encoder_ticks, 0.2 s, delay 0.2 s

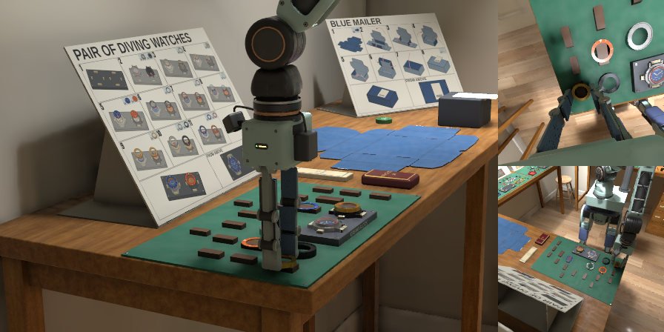R joints -47 46 -27 101 29 41 10, 480 224 30, 0 -1 -100, -9 -100 1, 40. Torso joints 435. Base. Camera 89 1231 399, 39 -89 -23, -92 -39 -2
1513,2567,1739,3196,2379,2516,2158,40,435,0,0,2048

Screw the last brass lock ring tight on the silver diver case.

1530,2548,1760,3198,2347,2519,2079,34,435,0,0,2048
